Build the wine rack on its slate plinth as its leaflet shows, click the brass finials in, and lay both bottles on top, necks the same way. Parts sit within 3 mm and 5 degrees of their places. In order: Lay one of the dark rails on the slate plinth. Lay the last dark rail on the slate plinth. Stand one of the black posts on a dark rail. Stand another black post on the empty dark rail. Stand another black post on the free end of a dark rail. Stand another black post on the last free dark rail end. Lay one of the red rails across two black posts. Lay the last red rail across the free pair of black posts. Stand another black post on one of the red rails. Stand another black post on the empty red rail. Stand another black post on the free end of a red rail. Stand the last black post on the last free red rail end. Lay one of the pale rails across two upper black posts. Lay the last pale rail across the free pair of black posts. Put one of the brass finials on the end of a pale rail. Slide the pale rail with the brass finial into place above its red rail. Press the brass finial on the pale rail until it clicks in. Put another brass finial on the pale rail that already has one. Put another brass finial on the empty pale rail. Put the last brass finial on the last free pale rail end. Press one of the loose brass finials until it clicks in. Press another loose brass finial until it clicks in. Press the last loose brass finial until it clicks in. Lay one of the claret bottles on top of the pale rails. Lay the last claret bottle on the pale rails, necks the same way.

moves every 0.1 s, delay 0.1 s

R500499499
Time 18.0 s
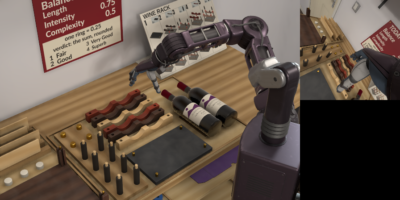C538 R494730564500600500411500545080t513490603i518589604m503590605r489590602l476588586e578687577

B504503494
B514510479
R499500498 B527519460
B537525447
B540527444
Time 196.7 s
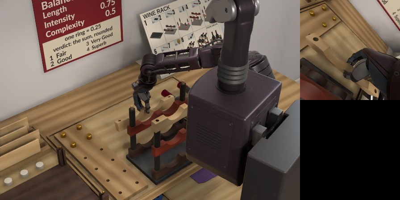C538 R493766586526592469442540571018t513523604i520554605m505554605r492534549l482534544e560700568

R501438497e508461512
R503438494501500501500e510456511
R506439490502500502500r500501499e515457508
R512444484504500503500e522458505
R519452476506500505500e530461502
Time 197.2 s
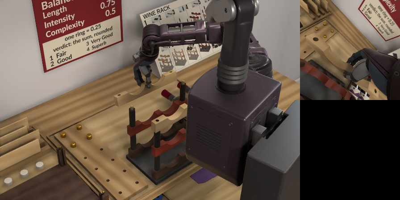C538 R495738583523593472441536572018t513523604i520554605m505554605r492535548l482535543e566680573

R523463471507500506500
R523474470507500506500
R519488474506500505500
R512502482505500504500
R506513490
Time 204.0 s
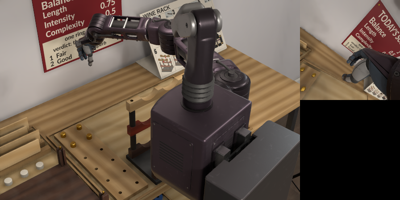C538 R439726597500600501447499585033t512516604i520562605m506562605r491534556l482533550e512675545

R499499498 B516570475
B516569475
B515567475
B514562477
B512557480
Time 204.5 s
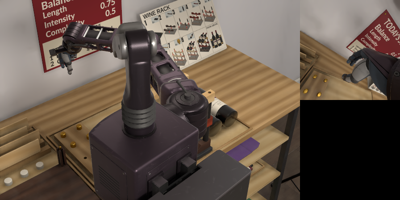C538 R424726584500600501454499589033t512516604i520562605m506562605r491534556l482533550e492675527

B511549483
B509541485
B507530489
B504519493
B502508497
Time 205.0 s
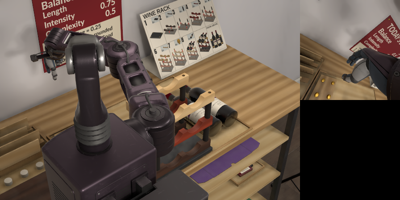C538 R414726578500600501459499591033t512516604i520562605m506562605r491534556l482533550e480675518

hold
hold
hold
hold
hold
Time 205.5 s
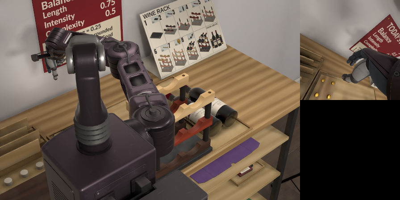C538 R415726579500600501459499591033t512516604i520562605m506562605r491534556l482533550e480675518

R500500498
R501504499e501506500
R501511499e500512500
R500517499e500519500
R500522498e500523500
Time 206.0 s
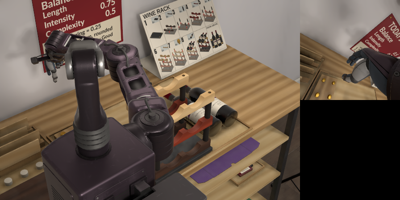C538 R415730579500600501459499591033t512516604i520562605m506562605r491534556l482533550e480679518

R500522498e500520500
R500522498e500519500
R500523498e500522500
R500524498e500526500
R500520499e500523500
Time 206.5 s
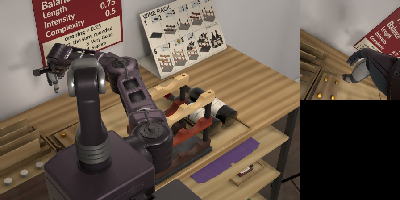C538 R415742578500600501459499591033t512516604i520562605m506562605r491534556l482533550e480690518

R500520499e500521500
R500521498e500522500
R500523498e500524500
R500522498e500524500
R500515498e500517500
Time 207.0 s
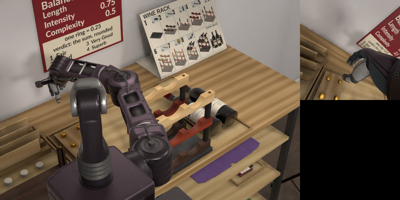C538 R415753578500600501459499591033t512516604i520562605m506562605r491534556l482533550e480701518

R500509498e499512501
R500513499e500515500
R500520498e500521500
R500520499e499520500
R499518499e499518500
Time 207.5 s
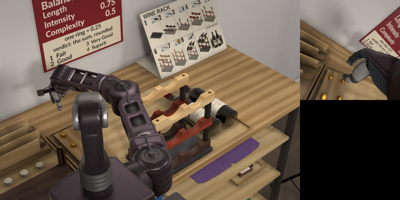C538 R415760578500600501459499591033t512516604i520562605m506562605r491534556l482533550e480709518

R500519498e500520500
R500516498e501518500
R500517499e501519500
R500518499e500521500
R500517498e500520501
